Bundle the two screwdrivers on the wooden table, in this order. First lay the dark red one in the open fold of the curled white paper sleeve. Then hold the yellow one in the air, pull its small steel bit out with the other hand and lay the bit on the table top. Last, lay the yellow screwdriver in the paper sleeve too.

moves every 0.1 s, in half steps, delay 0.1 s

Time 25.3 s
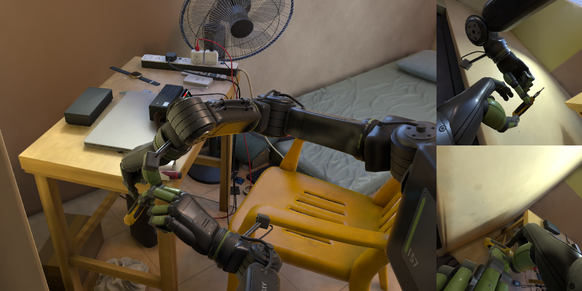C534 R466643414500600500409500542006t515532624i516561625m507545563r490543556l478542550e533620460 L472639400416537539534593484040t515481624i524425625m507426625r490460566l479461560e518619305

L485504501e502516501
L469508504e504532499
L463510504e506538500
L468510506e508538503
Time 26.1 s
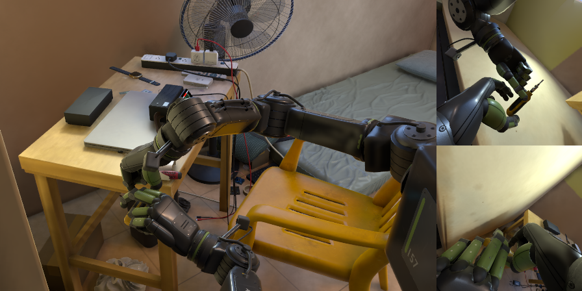C534 R466643414500600500409500542006t515532624i516561625m507545563r490543556l478542550e533621460 L462643403416538539534593484040t515481624i524425625m507426625r490460566l479461560e520629306

hold
L503498497
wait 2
Lt500495500i500505500m500505500
L501496498e502508501
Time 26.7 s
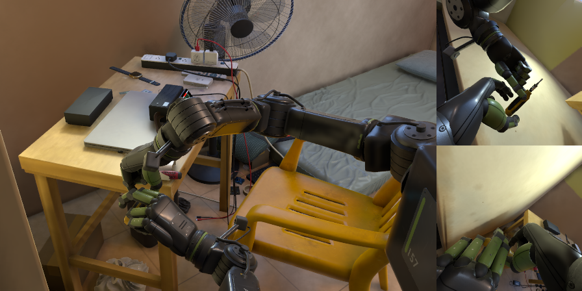C534 R466643414500600500409500542006t515532624i516561625m507545563r490543556l478542550e533621460 L462643403416537539534593484040t515481624i524425625m507426625r490460566l479461560e520630306

Lt500495500i500505500m500505500e503512499
Lt500496500i500505500m500505500
L503496499t500496500i500505500m500505500
Lt500499500i500505500m500505500
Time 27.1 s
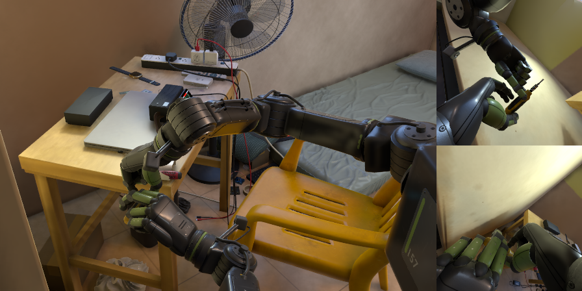C534 R466643414500600500409500542006t515532624i516561625m507545563r490543556l478542550e533621460 L462643403416538539534593484029t515476624i524432625m507432625r490460566l479461560e520631306

Lt500501500i500505500m500505500
Li500505500m500505500
Li500505500m500506500
Li500505500m500506500
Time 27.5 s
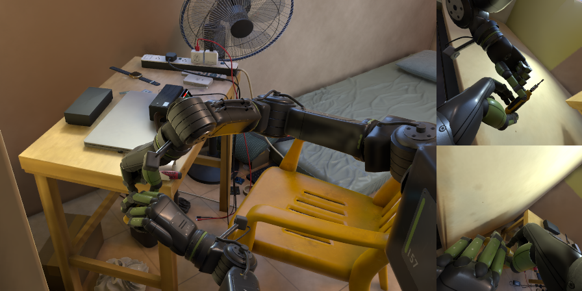C534 R466643414500600500409500542006t515532624i516561625m507545563r490543556l478542550e533621460 L462643403416538539534593484023t515476625i524438625m507438626r490460566l479461560e520631306

Li500501500m500506500
Li500499500m500506500
Lt500490498i499504498m499503498
Lt501477494i498511497m499508495r500499498l500500498
